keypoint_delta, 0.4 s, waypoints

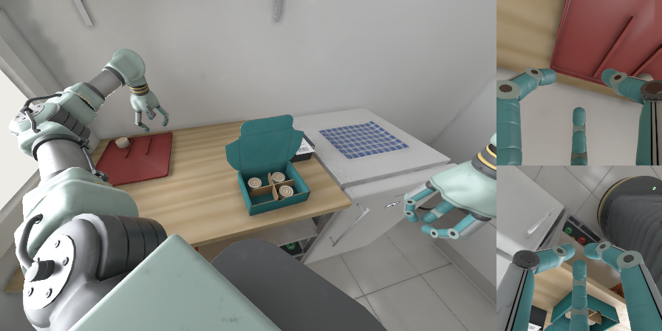R 369 325 167, 1 100 -1, -92 0 -40, 14, tips 0 -15 146, 13 8 146, -13 8 147. L -404 362 634, -16 96 22, -42 14 -90, 61, tips 0 38 147, 34 -19 147, -33 -19 147. Base. Head 36 44. Camera 1331, 0 70 72, 100 0 0

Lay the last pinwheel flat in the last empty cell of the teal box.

R501500500503501502495501498t500500500i500500500m500500500 L338531484502500505498501497t500500500i500500500m500500500 B500500500 E500500
